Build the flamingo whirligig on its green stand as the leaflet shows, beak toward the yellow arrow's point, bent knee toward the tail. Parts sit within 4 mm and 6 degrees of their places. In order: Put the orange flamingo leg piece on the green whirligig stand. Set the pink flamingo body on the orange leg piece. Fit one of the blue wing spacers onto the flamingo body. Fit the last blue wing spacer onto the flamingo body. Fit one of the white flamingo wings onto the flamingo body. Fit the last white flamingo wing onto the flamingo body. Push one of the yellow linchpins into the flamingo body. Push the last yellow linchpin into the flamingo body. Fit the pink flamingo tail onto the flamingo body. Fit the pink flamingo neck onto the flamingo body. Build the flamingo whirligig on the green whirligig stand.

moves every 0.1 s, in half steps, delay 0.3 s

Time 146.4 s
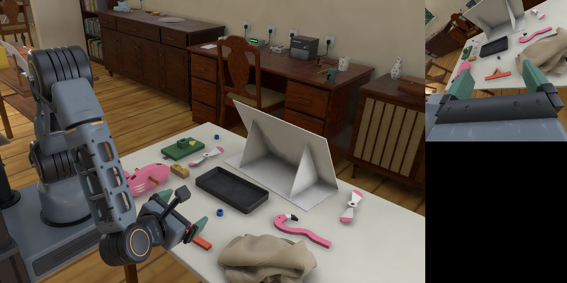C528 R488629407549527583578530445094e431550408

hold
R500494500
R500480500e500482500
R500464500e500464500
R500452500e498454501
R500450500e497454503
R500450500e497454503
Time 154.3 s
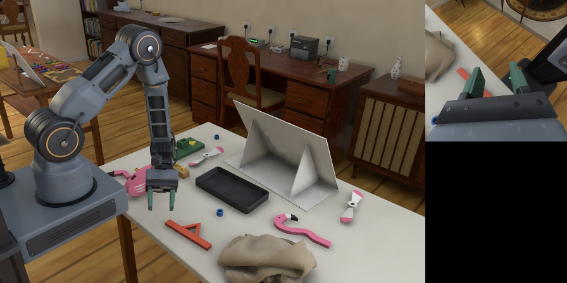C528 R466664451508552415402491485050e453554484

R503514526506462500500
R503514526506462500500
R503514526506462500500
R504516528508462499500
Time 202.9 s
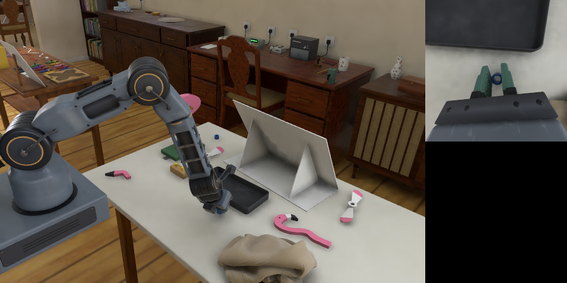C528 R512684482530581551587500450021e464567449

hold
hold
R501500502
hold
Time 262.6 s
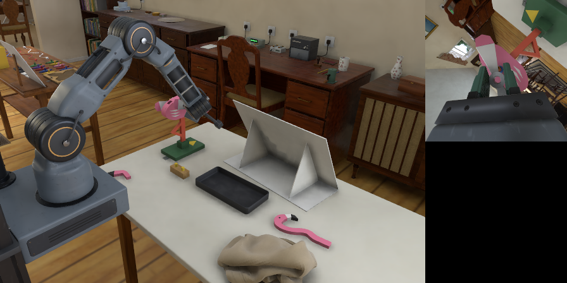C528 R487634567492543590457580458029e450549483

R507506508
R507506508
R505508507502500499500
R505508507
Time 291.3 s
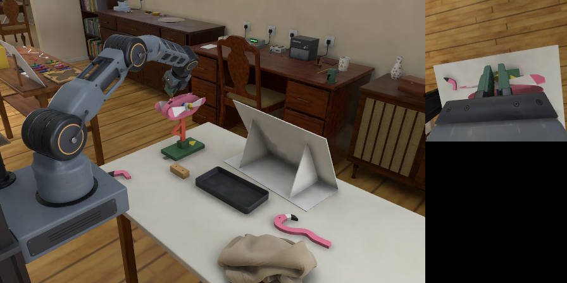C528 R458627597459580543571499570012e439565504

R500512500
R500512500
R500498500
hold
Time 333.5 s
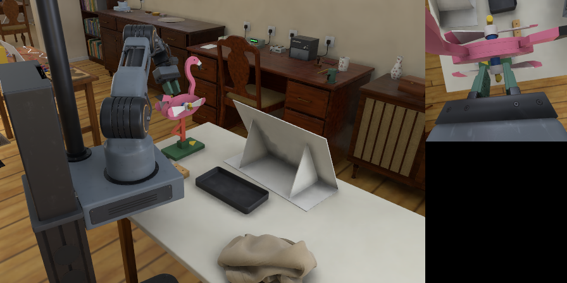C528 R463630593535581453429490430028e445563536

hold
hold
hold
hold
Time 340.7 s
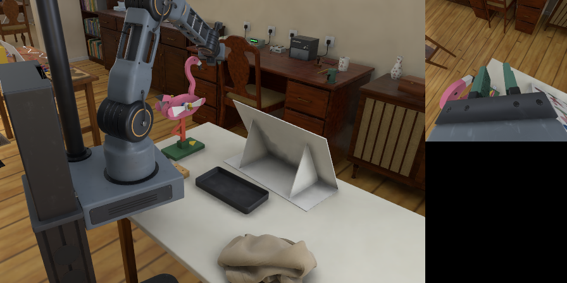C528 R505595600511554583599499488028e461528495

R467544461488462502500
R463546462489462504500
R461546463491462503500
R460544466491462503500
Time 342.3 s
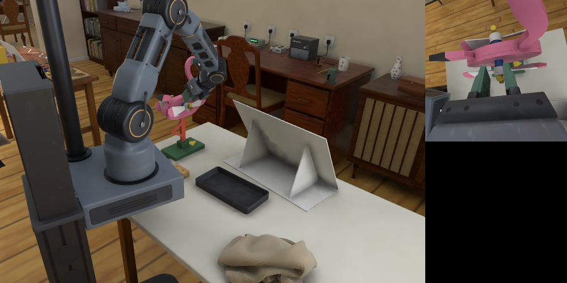C528 R479626577445569546571510570028e470535503

R503508503
R506516504499500498500
R505516502
R503512501
hold
R503502501
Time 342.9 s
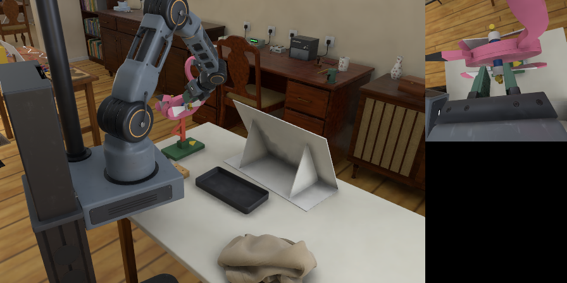C528 R479628577445570546571510570028e470536504

R501500502
hold
hold
hold
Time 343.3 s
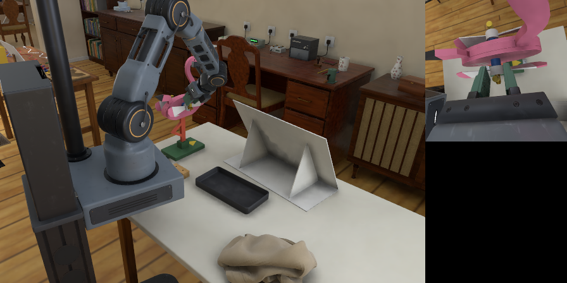C528 R480630578445570546571509570028e471537505

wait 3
R503500501
R505498502499500503500
R505498502
R503500503
R503500503
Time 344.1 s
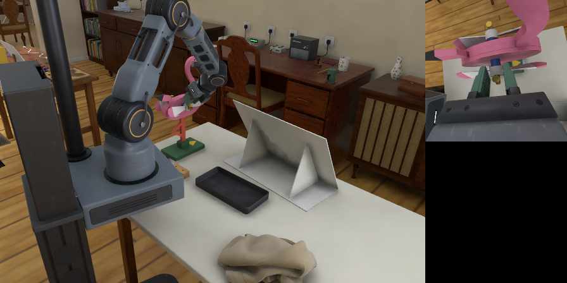C528 R480630578445570546571509570028e471537505

hold
hold
hold
hold
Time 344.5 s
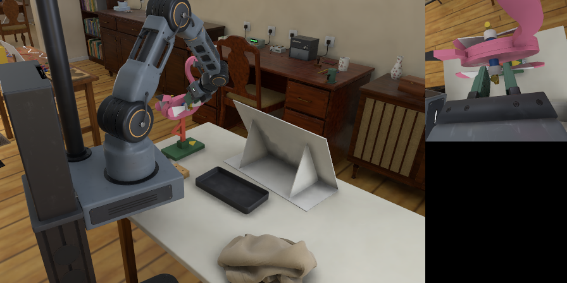C528 R481630579445569546571510570028e472537505

R497488497502500499500
R495472491501500497500
R503452484504502494500
R515440482508506493500
R529434475511508490500
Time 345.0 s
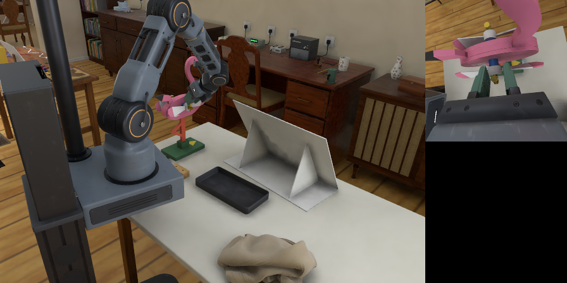C528 R481629579445569546571510570028e472537505

R536432470511510490532
R534440471511510490500
R528452477509508490500
R519470487506504494500
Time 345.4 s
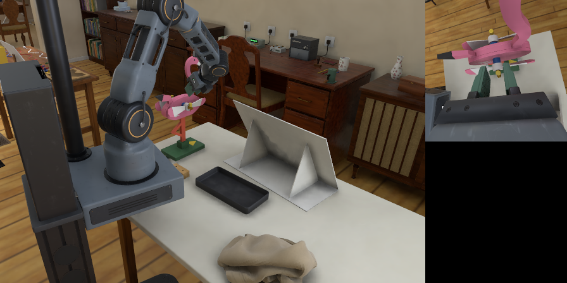C528 R483617575450570552574503567028e467531496

R510484492503502497500
R506494498
R502498499
hold
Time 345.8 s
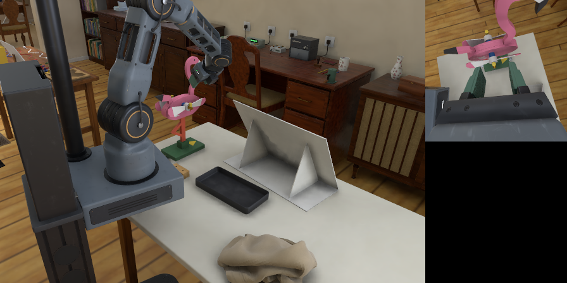C528 R489607569458569559577493563051e462526487

hold
hold
hold
hold
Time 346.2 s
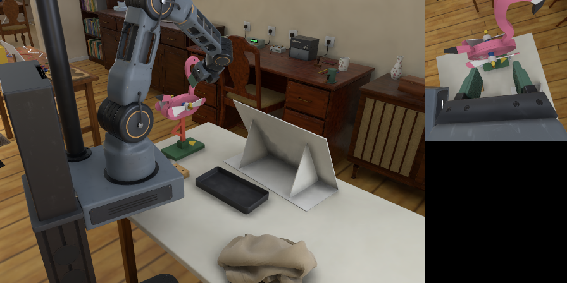C528 R490606569459569559578493563060e462526487

hold
hold
hold
hold
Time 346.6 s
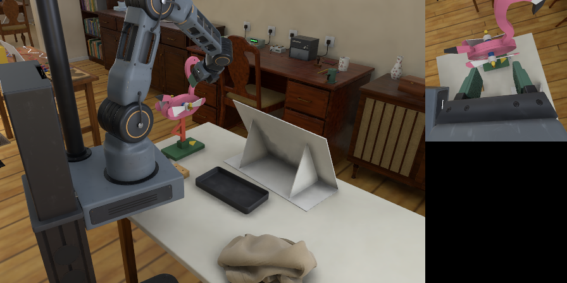C528 R490606569459569559578493563060e462526487

hold
hold
hold
hold
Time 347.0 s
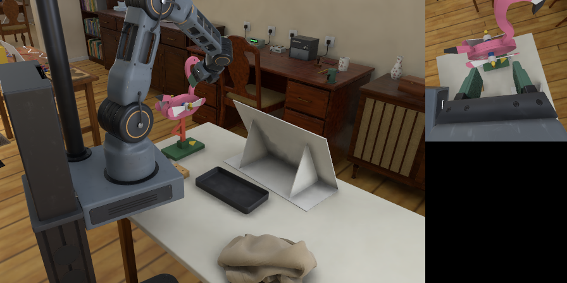C528 R490606569459569559578493563060e462526487

done
